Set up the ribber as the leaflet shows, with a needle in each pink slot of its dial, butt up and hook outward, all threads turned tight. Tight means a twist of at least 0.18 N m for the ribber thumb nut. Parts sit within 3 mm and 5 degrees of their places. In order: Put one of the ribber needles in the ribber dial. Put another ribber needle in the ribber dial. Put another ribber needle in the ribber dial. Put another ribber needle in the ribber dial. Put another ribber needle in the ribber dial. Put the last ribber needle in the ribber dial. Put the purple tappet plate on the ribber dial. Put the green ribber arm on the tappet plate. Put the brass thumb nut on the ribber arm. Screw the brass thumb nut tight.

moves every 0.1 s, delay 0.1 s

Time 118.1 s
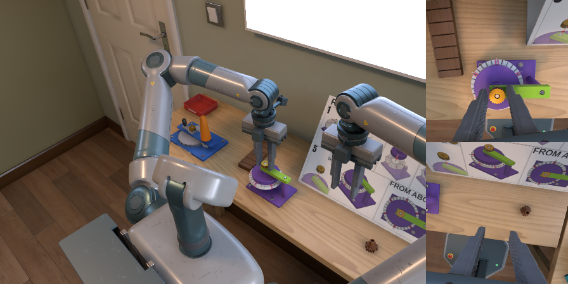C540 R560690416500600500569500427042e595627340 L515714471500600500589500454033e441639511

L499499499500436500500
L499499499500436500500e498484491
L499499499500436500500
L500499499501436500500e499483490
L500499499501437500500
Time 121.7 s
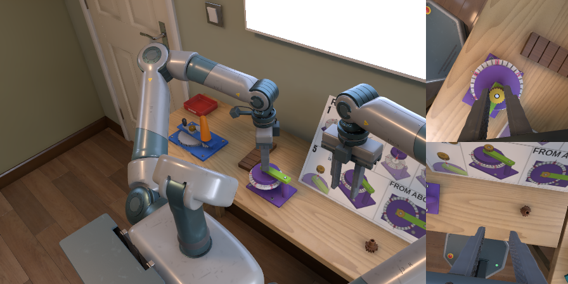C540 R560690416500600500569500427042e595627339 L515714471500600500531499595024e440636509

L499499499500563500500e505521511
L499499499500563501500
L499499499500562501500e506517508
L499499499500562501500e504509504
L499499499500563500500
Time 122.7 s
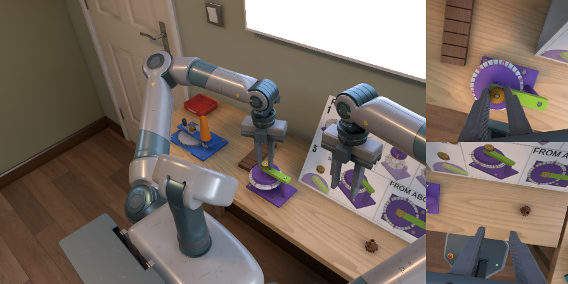C540 R560690416500600500569500427042e595626340 L515714471500600500589500454024e441641512

L499499499500520500500
L499499499500520500500e502499499
L499499499500520500500e501494496
L499499499500520500500
L499499500500520500500
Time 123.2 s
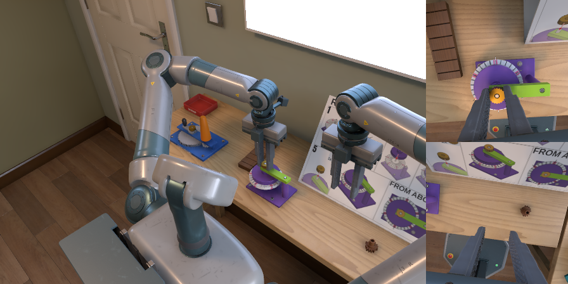C540 R560690417500600500569500427042e595627340 L515714471500600500573500432024e441641512

L500499500501520500500
L500499500501515500500
hold
L499499499
hold
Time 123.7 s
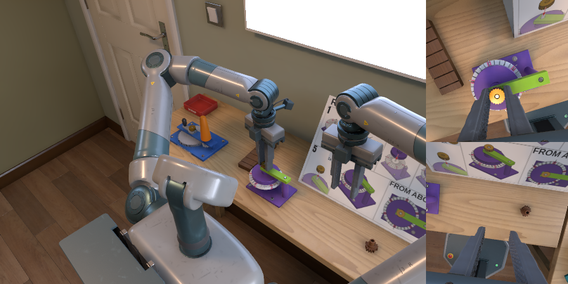C540 R560690416500600500569500427042e595627339 L515714471500600500554500416024e441641512

hold
L499499499500505500500
L499499499500508500500
L499499499500507500500
hold
L499499499500502500500
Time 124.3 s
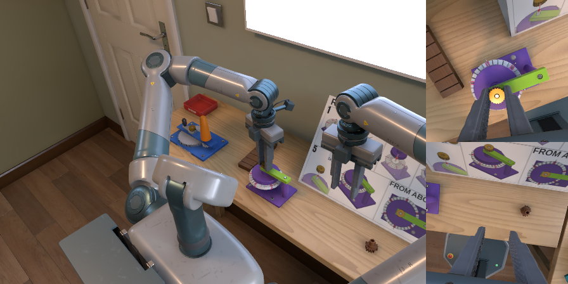C540 R560690416500600500569500427042e595627339 L515714471500600500549500413024e441641512

hold
hold
L499499499500504500500
L499499499500507500500
L500499499500510500500
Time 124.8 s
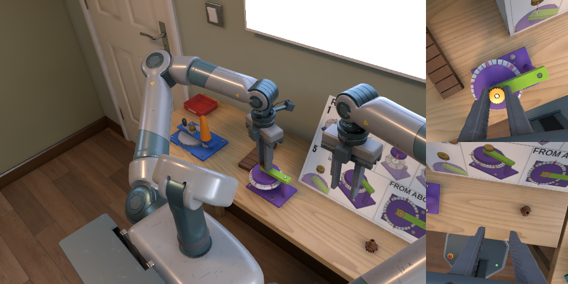C540 R560690416500600500569500427042e595627339 L515714471500600500546500411024e441641512

L500499499500510500500e502498499
L500499500500507500500
hold
hold
hold
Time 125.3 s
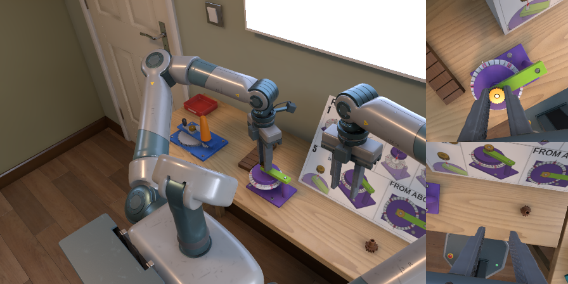C540 R560690416500600500569500427042e595627340 L515714471500600500536500407024e441641512

L499499499500505500500
L499499499500509500500
L499499499500512500500
L500499499501513500500
L500499499501513500500
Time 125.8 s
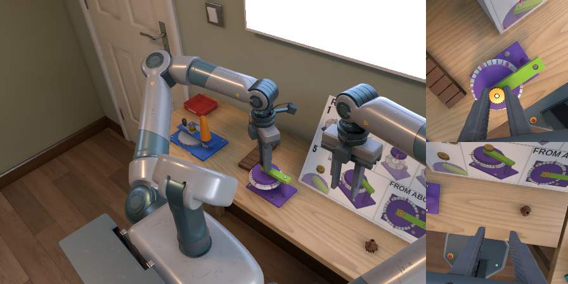C540 R560690416500600500569500427042e595627340 L515714471500600500525500403024e441641512

L500499499500512500500
L499499499500509500500
hold
hold
hold
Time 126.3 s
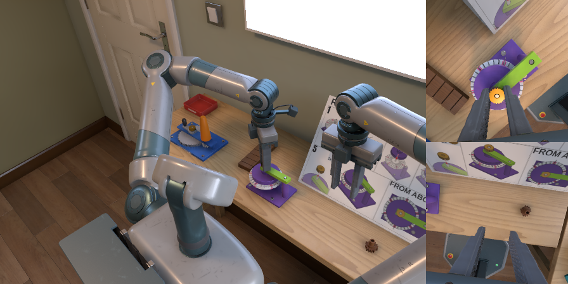C540 R560690416500600500569500427042e595627340 L515714471500600500514500401024e441642512

L499499499500501500522
hold
hold
hold
L500499499500500500508
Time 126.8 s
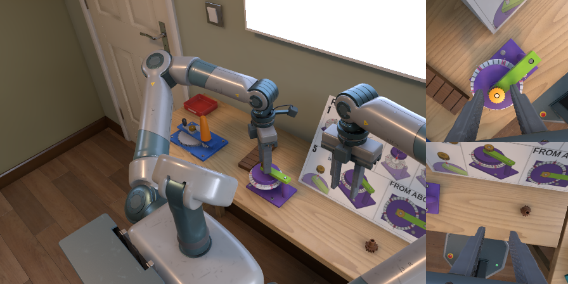C540 R560690416500600500569500427042e595626340 L515714471500600500513500401046e441642512

L500496499
L500491499500500500522
L499482499
L498473497500500500535e498491495
L496463495e496487493
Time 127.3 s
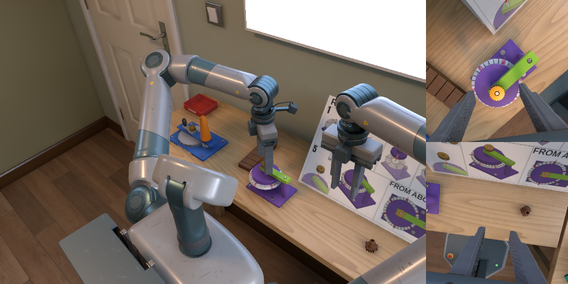C540 R560690417500600500569500427042e595627340 L515709471500600500513500401105e440640511

L494456494500500500522e495484491
L493454493e495482490
L493456493e496482490
L494464494e498485491
L496472496e499489493
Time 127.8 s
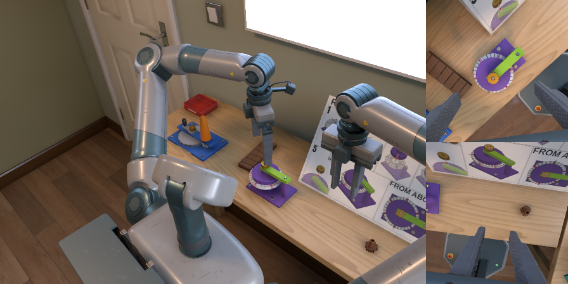C540 R560690416500600500569500427042e595627340 L513690468501600500513500401127e437632507

L497484497e501494496
L498492498e502498498
hold
hold
hold
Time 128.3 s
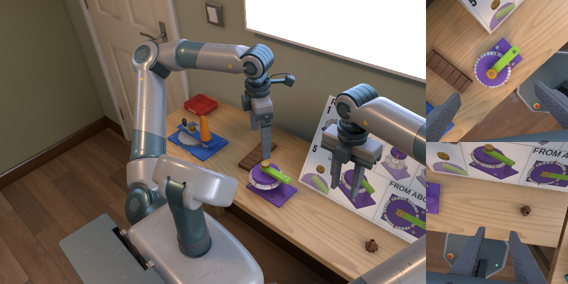C540 R560690417500600500569500427042e595627340 L512687468500600500513500401127e437630506

hold
hold
hold
hold
hold
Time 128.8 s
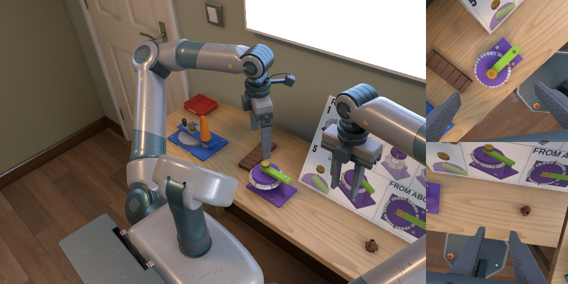C540 R560690416500600500569500427042e595627340 L512687468500600500513500401127e437630506

done
